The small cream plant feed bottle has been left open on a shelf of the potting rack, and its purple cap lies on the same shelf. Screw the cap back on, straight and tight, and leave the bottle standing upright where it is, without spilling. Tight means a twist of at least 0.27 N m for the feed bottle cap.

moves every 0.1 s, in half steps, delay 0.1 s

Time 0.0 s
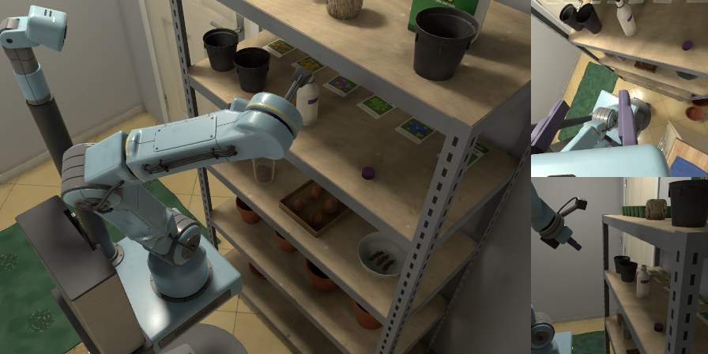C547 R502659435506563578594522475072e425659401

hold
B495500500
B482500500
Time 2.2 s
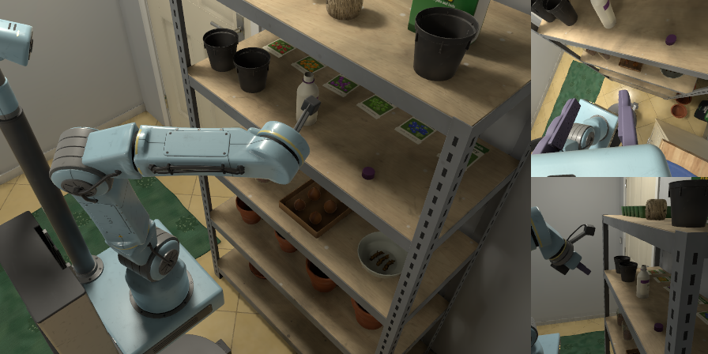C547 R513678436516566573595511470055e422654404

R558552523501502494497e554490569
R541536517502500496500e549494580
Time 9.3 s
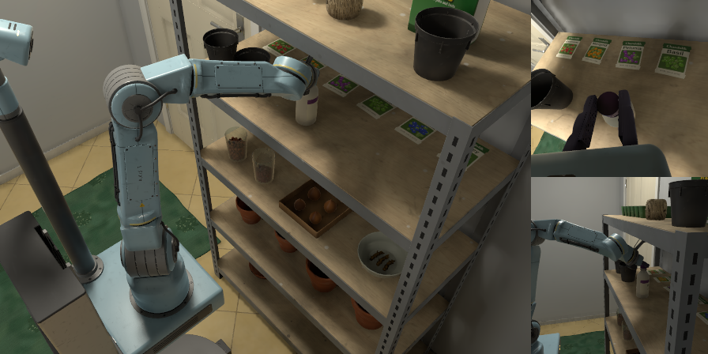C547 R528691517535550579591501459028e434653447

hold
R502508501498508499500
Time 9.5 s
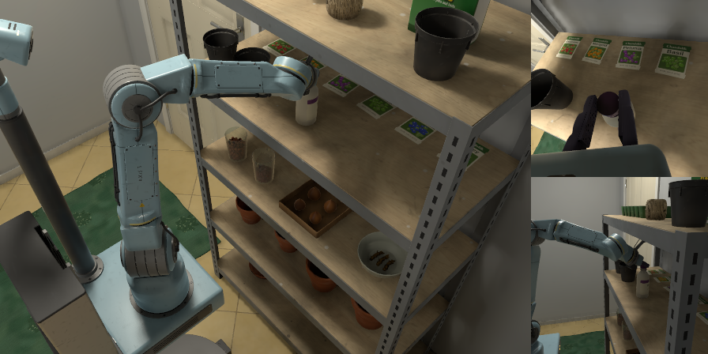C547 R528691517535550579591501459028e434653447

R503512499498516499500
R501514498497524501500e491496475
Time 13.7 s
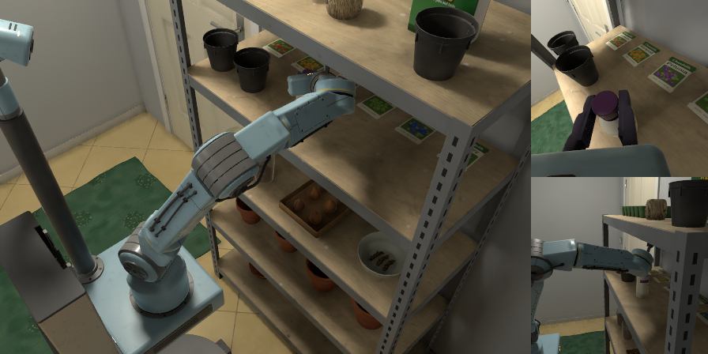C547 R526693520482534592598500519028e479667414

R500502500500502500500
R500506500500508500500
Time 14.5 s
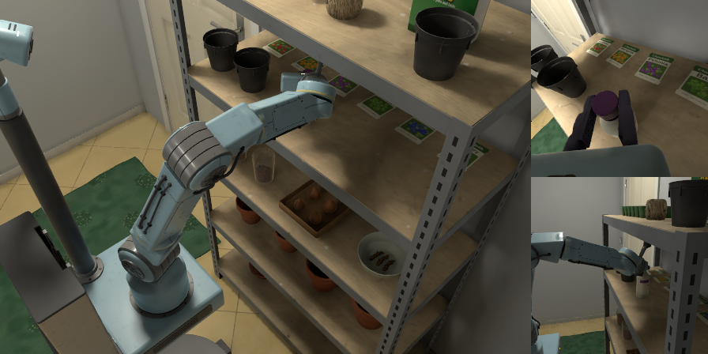C547 R527693519517534593598500482028e460657417

R501508494496550498500e432478523
R502508492497544501500e438484528
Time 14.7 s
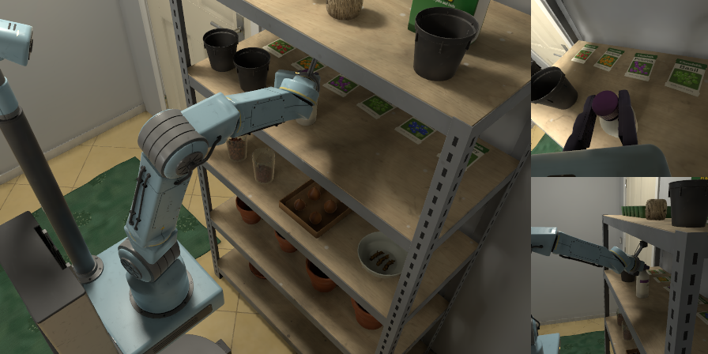C547 R527693519535534587593499463028e452655419

R499508493497538501500e430482547
R498508495498534499500e416484574
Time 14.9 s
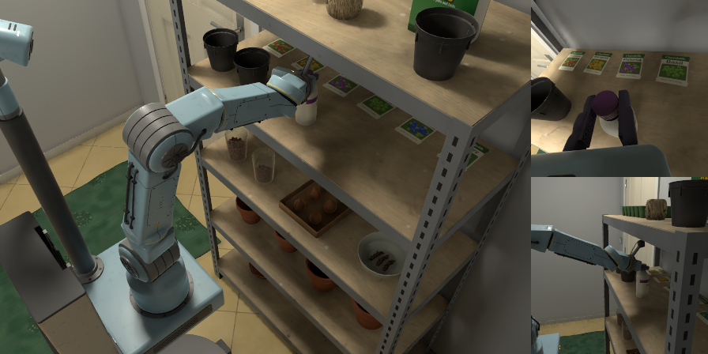C547 R527693518548534581586500449028e445653424

R500508496498534499500e404490597
R498506495497538501500e397502611
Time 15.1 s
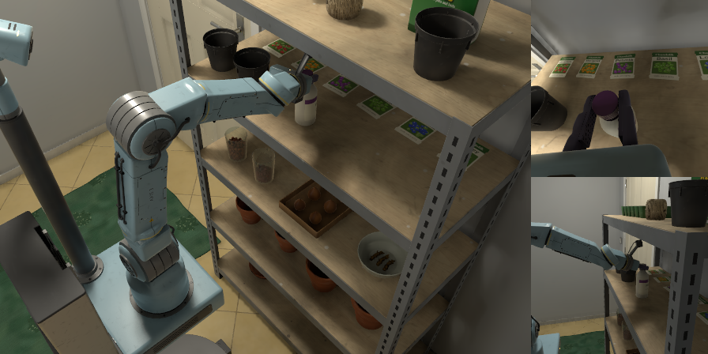C547 R527694517557534575579500439028e435652433

R497506494496544500500
R494504495496550498500
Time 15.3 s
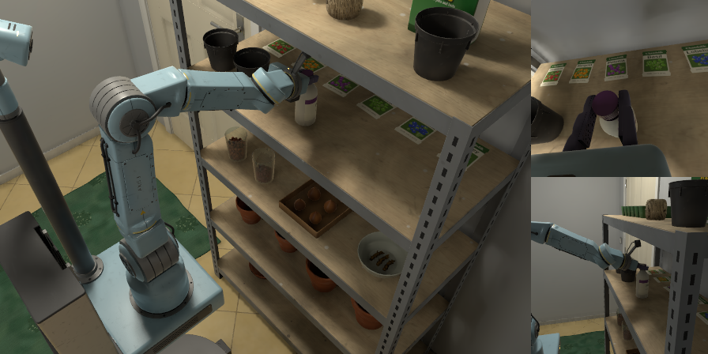C547 R527694516567535565570500428028e424653445

R496504491498556499500
R496504491500560500500
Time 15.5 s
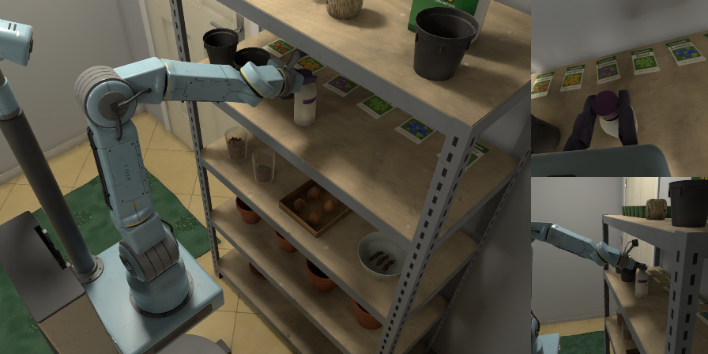C547 R527694516576535555559499419028e419654450

R495502493498562499500
R495500493498564499500e474528567
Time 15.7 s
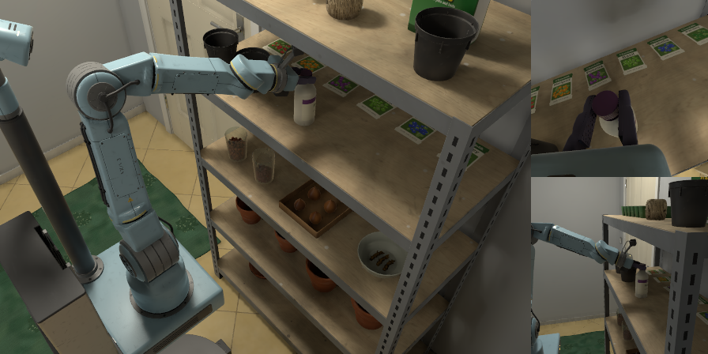C547 R526694515588535532535500406028e412658461

R493500492500562500500
R489500494500560500500
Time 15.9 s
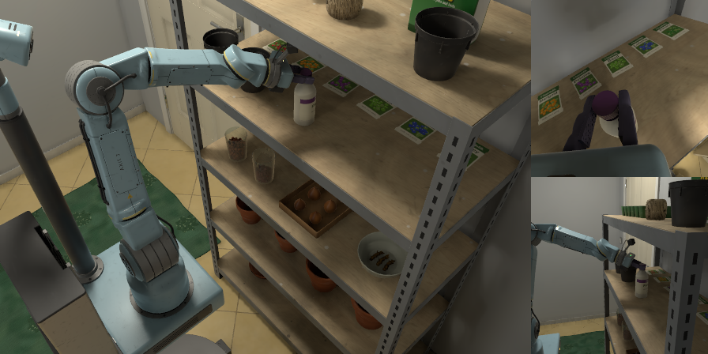C547 R526694514593535511512499401028e410661468

R491498495500554500500e503530563
R492496498501544498500e516520542
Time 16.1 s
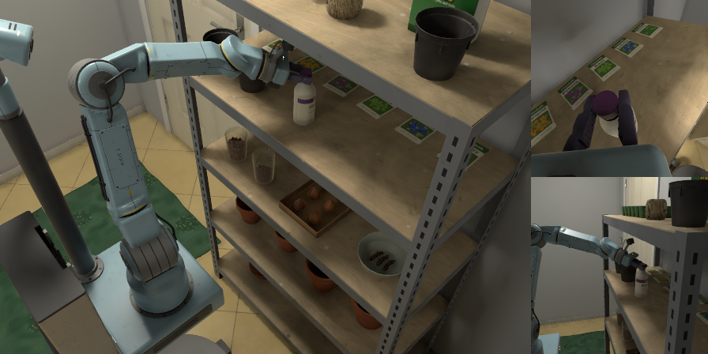C547 R525694513593535490490499401028e410665476

R493492496502532496500e515512528
R495490497501520498511e509508518
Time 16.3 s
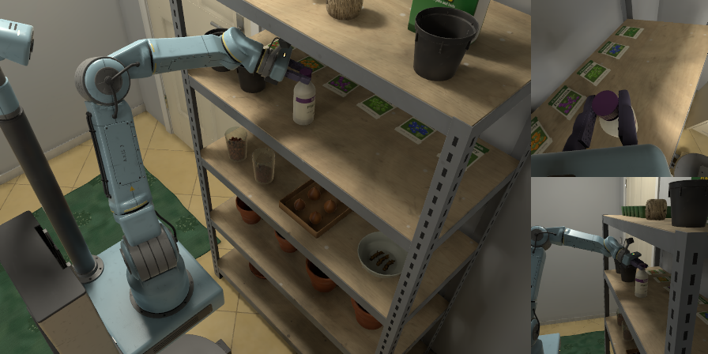C547 R524694513591535476475499403028e412666479

R496494498501510498500e504504509
hold
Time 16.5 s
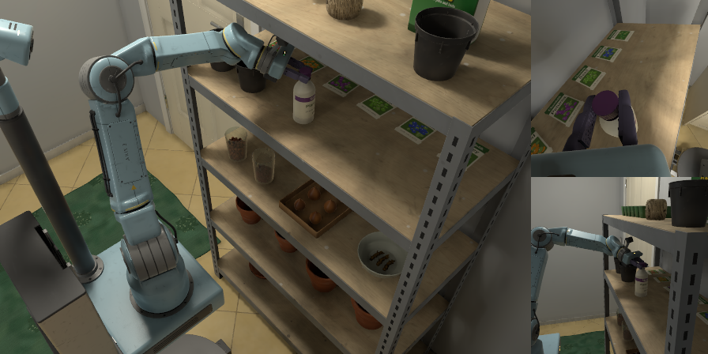C547 R524693513589534471469500405031e412667480

hold
R500500500500498500500
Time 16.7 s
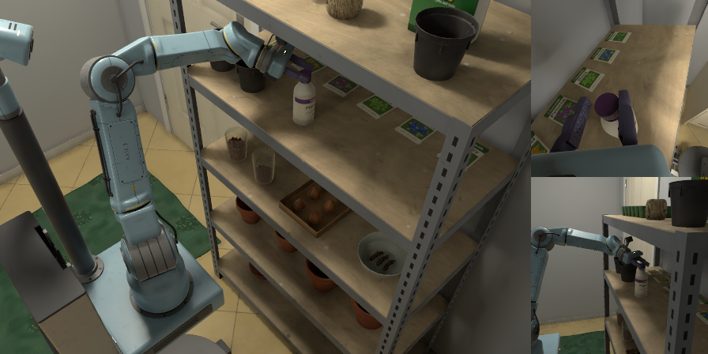C547 R523693513589534470469500405039e412667480

R502500496500490500500e507482470
R503494495500478500500e512466439
